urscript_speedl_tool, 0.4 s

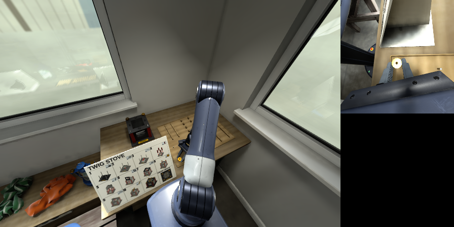R 70 760 354, -43 83 -37, -66 -1 76, 26. Base. Camera 813, 0 69 73, 100 0 0

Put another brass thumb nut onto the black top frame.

speedl(in_tool([0.117, 0.060, -0.173, 0.06, -0.02, -0.10]), a=5)
rq_move(255)
set_base([0.000, 0.000, 0.000])
